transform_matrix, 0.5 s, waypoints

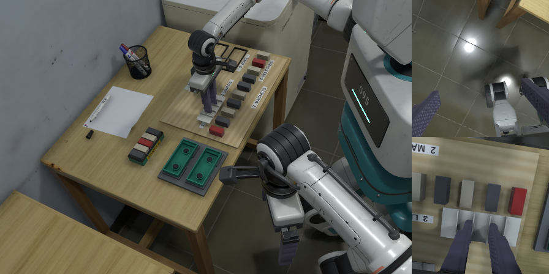R 459 -347 67, 0 0 -100, 58 82 0, 26. L 385 214 300, 0 0 -100, 0 -100 0, 128. Base. Camera 493 542 1036, 0 -62 -79, -99 13 -10
right matrix: -0.817 0.576 -0.004 0.459 0.576 0.817 -0.002 -0.347 0.002 -0.004 -1.000 0.067; gripper: 0.026
left matrix: 1.000 0.001 0.001 0.385 0.001 -1.000 -0.001 0.214 0.001 0.001 -1.000 0.300; gripper: 0.128
base: 0.000 0.000 0.000

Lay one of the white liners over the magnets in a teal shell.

right matrix: -0.822 0.569 -0.003 0.501 0.569 0.822 -0.002 -0.186 0.001 -0.003 -1.000 0.066; gripper: 0.022
left matrix: 1.000 0.001 0.000 0.385 0.001 -1.000 -0.001 0.214 0.000 0.001 -1.000 0.299
